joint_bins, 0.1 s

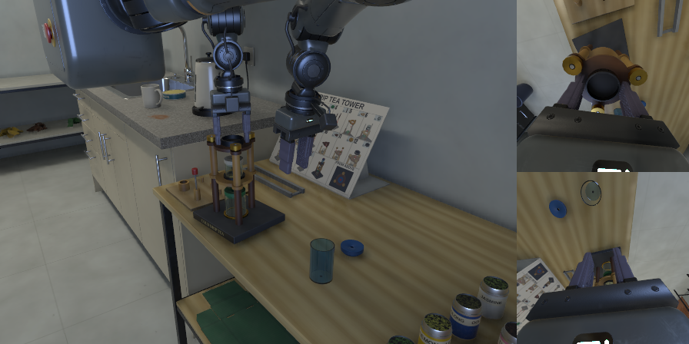R joints 106 70 -122 140 -66 -4 62, 293 -259 1008, -1 17 -99, -100 -8 0, 37. L joints 104 2 -112 122 -65 0 95, 284 -12 1004, 0 0 -100, 93 -38 0, 63. Torso joints 499. Base. Camera -192 -880 1312, 50 78 -38, 84 -55 -2

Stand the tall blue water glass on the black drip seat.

126 128 127 126 129 126 126 205 130 129 130 129 127 130 129 199 128 128 128 128
